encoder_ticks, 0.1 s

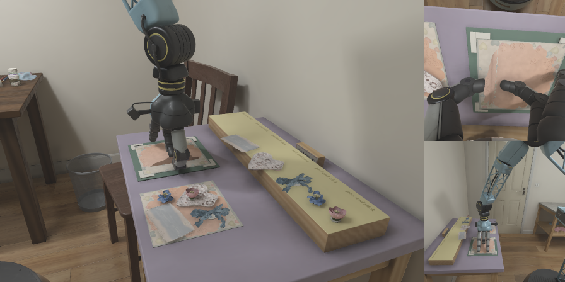R joints -27 54 -31 107 50 34 -143, 688 37 12, -1 2 -100, -25 97 2, 23, tips 0 -25 157, 30 125 157, 0 21 160, -30 125 157. Torso joints 557. Base. Camera 708 -638 373, 10 90 -42, 99 -10 1
1745,2663,1698,3269,2622,2433,425,23,0,-25,157,30,125,157,0,21,160,-30,125,157,557,0,0,2048

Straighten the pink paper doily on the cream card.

1738,2668,1694,3269,2618,2427,432,27,0,-28,157,30,125,157,0,22,160,-30,124,157,557,0,0,2048
